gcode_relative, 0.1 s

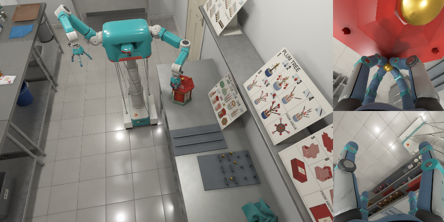R 292 -385 1284, 0 0 -100, 0 100 0, 126, tips 0 -73 123, 72 0 123, 0 72 123, -72 0 123. L 537 349 1070, 1 -1 -100, 7 100 -1, 9, tips 0 11 121, 11 0 120, 0 -12 121, -11 0 120. Base. Camera 1763 40 2451, -58 11 -81, 18 98 0

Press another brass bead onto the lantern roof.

T1 G91 G1 X-0.3 Y0.0 Z0.1
T2 G91 G1 X-0.7 Y-0.7 Z-3.0 A0.0 B0.0 C0.0 S0.0
